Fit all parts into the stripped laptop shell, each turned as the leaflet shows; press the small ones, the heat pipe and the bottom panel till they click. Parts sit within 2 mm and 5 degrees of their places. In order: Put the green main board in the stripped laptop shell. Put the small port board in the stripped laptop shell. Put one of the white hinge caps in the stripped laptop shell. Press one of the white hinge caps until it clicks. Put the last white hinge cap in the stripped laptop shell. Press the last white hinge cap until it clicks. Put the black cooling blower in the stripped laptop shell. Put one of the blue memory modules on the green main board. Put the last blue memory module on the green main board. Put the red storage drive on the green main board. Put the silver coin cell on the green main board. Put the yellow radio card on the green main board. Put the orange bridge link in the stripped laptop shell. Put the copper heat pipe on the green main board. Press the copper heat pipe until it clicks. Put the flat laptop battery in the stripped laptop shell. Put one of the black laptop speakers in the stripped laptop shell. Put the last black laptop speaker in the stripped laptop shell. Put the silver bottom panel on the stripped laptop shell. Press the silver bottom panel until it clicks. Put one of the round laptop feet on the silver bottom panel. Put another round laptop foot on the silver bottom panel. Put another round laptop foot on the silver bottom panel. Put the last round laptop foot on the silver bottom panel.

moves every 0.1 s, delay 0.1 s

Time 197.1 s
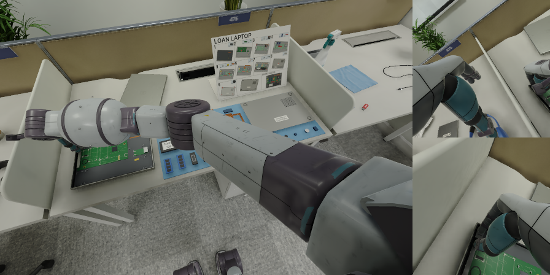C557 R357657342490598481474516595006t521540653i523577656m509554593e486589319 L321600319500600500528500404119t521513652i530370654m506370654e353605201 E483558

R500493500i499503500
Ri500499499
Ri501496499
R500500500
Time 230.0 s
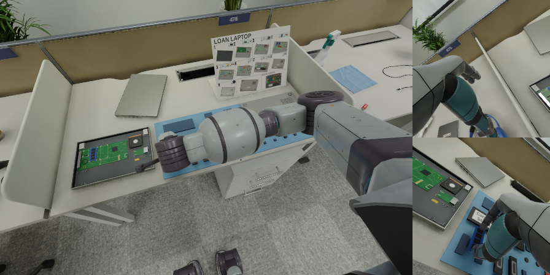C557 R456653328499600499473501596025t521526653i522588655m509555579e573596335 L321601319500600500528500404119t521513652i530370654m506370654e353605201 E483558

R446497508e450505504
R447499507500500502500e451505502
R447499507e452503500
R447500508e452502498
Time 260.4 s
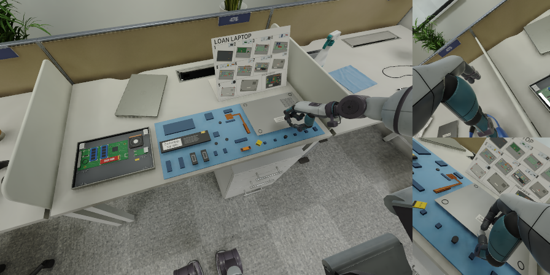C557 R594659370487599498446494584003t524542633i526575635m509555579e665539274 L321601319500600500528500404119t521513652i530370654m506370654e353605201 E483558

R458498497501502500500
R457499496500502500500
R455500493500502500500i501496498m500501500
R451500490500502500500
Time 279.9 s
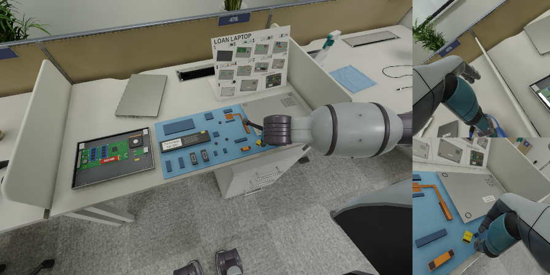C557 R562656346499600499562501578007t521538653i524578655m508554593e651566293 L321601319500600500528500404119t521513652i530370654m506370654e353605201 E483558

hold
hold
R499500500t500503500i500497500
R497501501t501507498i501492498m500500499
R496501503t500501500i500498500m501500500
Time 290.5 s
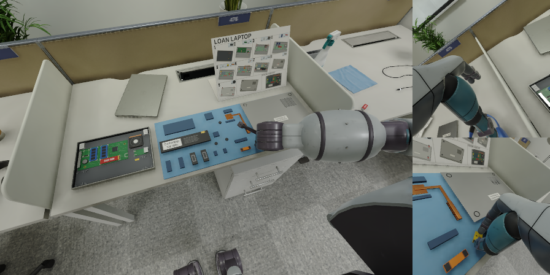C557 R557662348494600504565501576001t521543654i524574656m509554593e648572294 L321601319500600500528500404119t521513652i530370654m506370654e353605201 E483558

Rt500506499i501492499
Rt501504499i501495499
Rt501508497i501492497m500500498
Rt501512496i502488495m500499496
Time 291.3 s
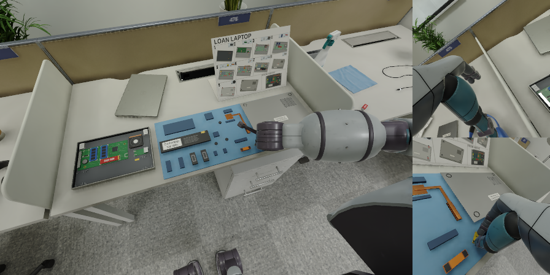C557 R557662348494600504565500576000t521545654i524570656m509554588e648572294 L321601319500600500528500404119t521513652i530370654m506370654e353605201 E483558

Rm500500496
hold
Rm500500496
hold
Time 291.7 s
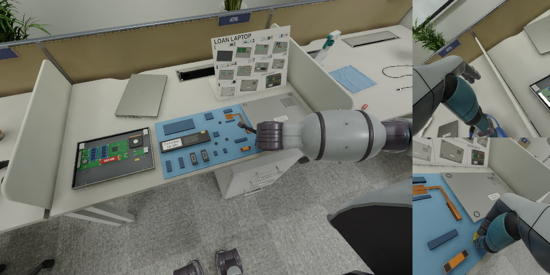C557 R557662348494600504565500576000t521545654i524570655m509554583e648572294 L321601319500600500528500404119t521513652i530370654m506370654e353605201 E483558

hold
R498492500500499500500m500501498
R494485499500498500500
R480482499500497500500
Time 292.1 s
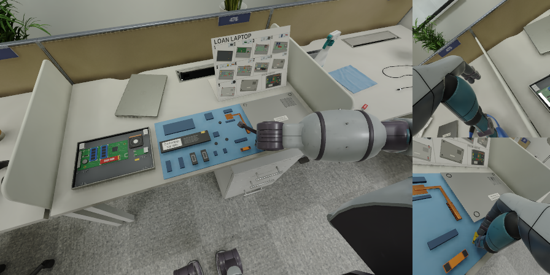C557 R557660348494600504564500577000t520545654i524570655m509555580e648572294 L321601319500600500528500404119t521513652i530370654m506370654e353605201 E483558

R465486497500495500500
R451490498500494501500e473526523
R445493498500493501500e465530526
R442497497500493500500e460532527
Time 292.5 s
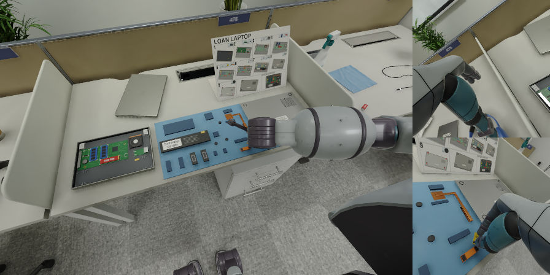C557 R541654347493600504558501581000t520545654i524570655m509555579e638581303 L321601319500600500528500404119t521513652i530370654m506370654e353605201 E483558

R442499496501493500500e457531526
R442500496501493501500e455530524
R443499497500493501500e454527523
R443500496500493501500e453524521
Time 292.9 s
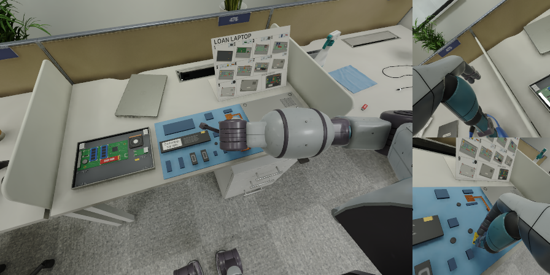C557 R516653346492600504550500587000t520545654i524570655m509555579e619594314 L321602319500600500528500404119t521513652i530370654m506370654e353605201 E483558

R442500497500492501500e451522520
R442500497501493501500e450519518
R443499497501493501500e450517517
R443499496500493501500e450514515
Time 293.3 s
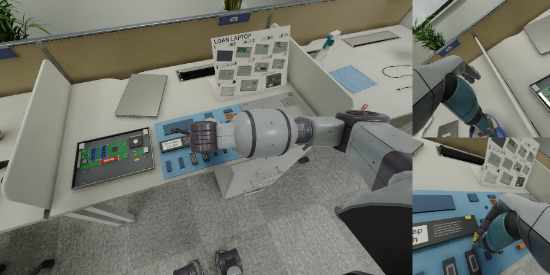C557 R492653344491600504540500591000t520545654i524570655m509555579e598602322 L321601319500600500528500404119t521513652i530370654m506370654e353605201 E483558

R443501496500492501500e450512513
R442498497501493501500e449509512
R443499496500493501500e449507510
R442500496500493501500e450506508
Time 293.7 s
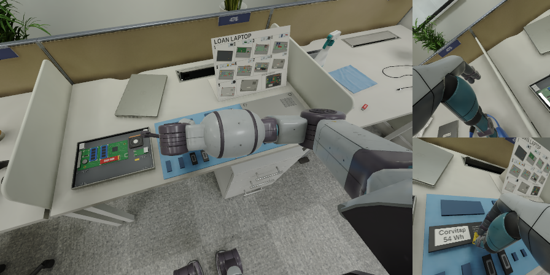C557 R467653343491600503531500595000t520545654i524570655m509555579e576606327 L321601319500600500528500404119t521513652i530370654m506370654e353605201 E483558

R443499497500493501500e451504507
R443500497500492501500e451502505
R443499497501492502500e452500504
R442499496501493502500e452499502
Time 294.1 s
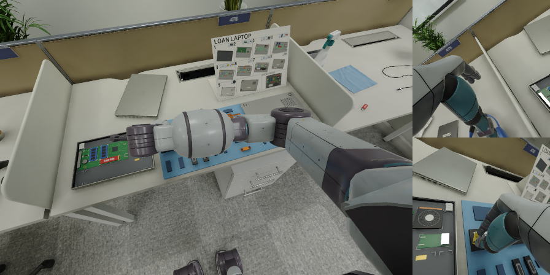C557 R443653342490600501520501598000t520545654i524570655m509555579e555607330 L321601319500600500528500404119t521513652i530370654m506370654e353605201 E483558

R443500496500493502500e452498500
R443499497500493502500e453496498
R443499497500493501500e453495496
R443500497500493501500e453494495
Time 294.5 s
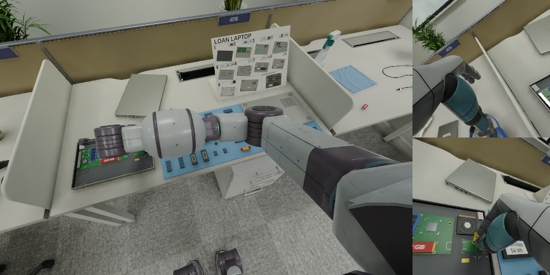C557 R418653340489599500510501600000t520545654i524570655m509555579e534606329 L321601319500600500528500404119t521513652i530370654m506370654e353605201 E483558

R443500497501493502500e454493494
R443500497501493502500e455492492
R443499496500492502500e455488492
R442500497500492502500e454477497
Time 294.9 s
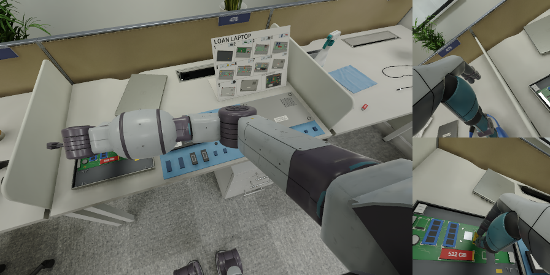C557 R394653339488599499500501600000t520545654i524570655m509555579e513602326 L321602319500600500528500404119t521513652i530370654m506370654e353605201 E483558

R444502497500493502500e454477495
R449505498501494502500e459485489
R456508498500494502500e466493484
R469511499500496502500e477498487
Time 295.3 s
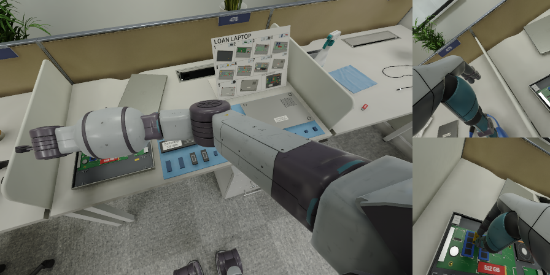C557 R371654337488599498489501599000t520545654i524570655m509555579e495594322 L321602319500600500528500404119t521513652i530370654m506370654e353605201 E483558

R483512499500497502500e488501491
R494510500
hold
hold
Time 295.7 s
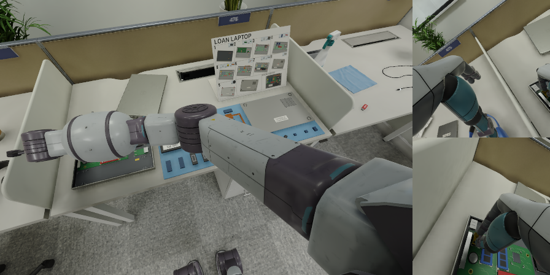C557 R364658337487599497486501599000t520545654i524570655m509555579e491594319 L321601319500600500528500404119t521513652i530370654m506370654e353605201 E483558

hold
hold
R501502500
R501503499
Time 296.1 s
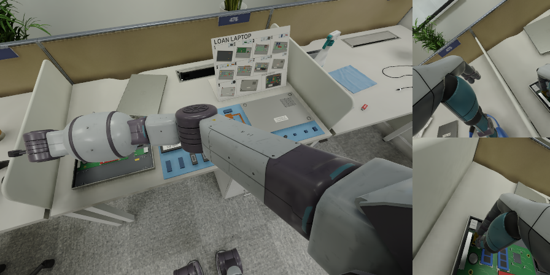C557 R364658337486599497486501599000t520545654i524570655m509555579e492595319 L321602319500600500528500404119t521513652i530370654m506370654e353605201 E483558

R501504499
R500504500
R500504500
R500503500
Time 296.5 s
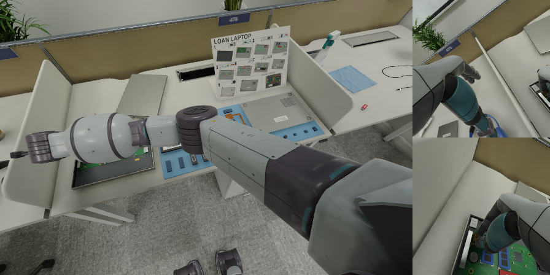C557 R365660337486599497486501599000t520545654i524570655m509555579e492595319 L321602319500600500528500404119t521513652i530370654m506370654e353605201 E483558

R500502500
R500502500
R500503500501500499500
R500503500
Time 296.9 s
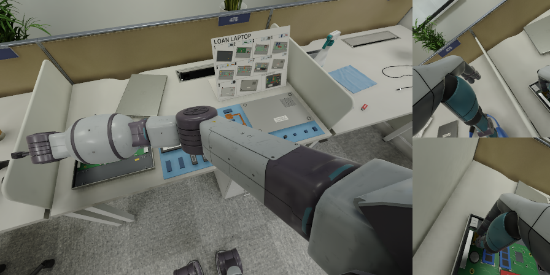C557 R364660337487599498486500599000t520545654i524570655m509555579e491596318 L321602319500600500528500404119t521513652i530370654m506370654e353605201 E483558

R500504500500500500500
hold
R500505500
R500500500
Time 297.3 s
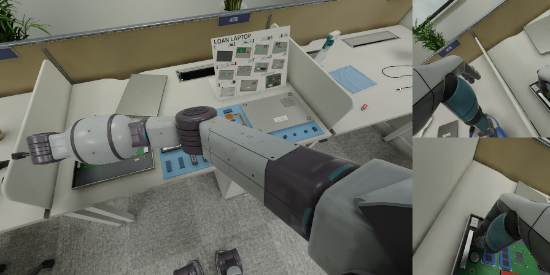C557 R364660337486599498486500599000t520545654i524570655m509555579e491596318 L321602319500600500528500404119t521513652i530370654m506370654e353605201 E483558

hold
hold
hold
hold
hold
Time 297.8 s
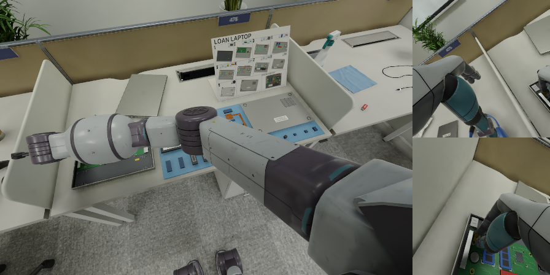C557 R365660337487599498486500599000t520545654i524570655m509555579e492596318 L321602319500600500528500404119t521513652i530370654m506370654e353605201 E483558

Rt503512496i502488496m500501501
R500500500t502507498i501494498m500500502
Rt502501499i500500499m500499507
Rt502499500i500503500m500499512
Rt502498500
hold
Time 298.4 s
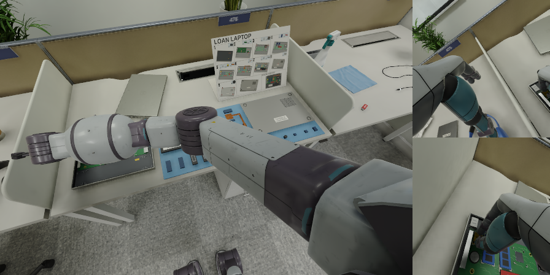C557 R365660337487599498486500599000t521544653i524572655m509554591e492596318 L321602319500600500528500404119t521513652i530370654m506370654e353605201 E483558

Rt500499500m500500502
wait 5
R500499500
R500498500
R502491500500499500500
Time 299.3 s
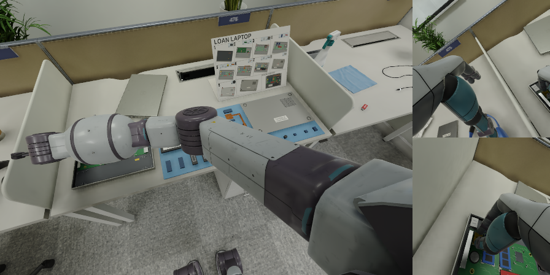C557 R364660337486599498486500599000t521543653i524573655m509554592e492596318 L321602319500600500528500404119t521513652i530370654m506370654e353605201 E483558

R506484500500497499500
R519482501500494499500
R533485503500490499500e539497526
R546490504500487499500e553497531
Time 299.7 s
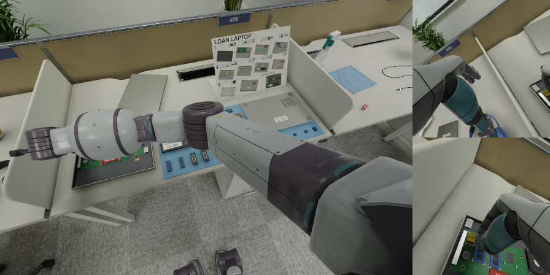C557 R372653337488599498477500597000t521543653i524573655m509554592e501594325 L321602319500600500528500404119t521513652i530370654m506370654e354605201 E483558

R553494503500485499500e561497530
R556497503500485499500e564497526
R556498503499484499500e565494523
R556499503499484498500e564492520
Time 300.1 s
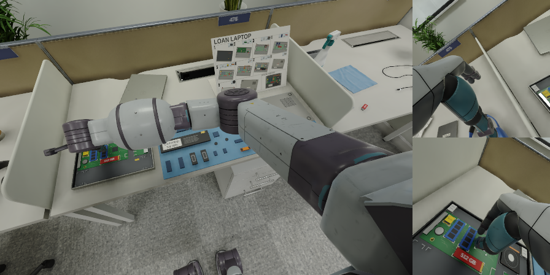C557 R394651338489599496457499590000t521543653i524573655m509554592e527593336 L321602319500600500528500404119t521513652i530370654m506370654e353605201 E483558

R557499503499484498500e564490516
R557500502499485498500e564488513
R556499503500485499500e563484510
R556500502500484499500e563483507
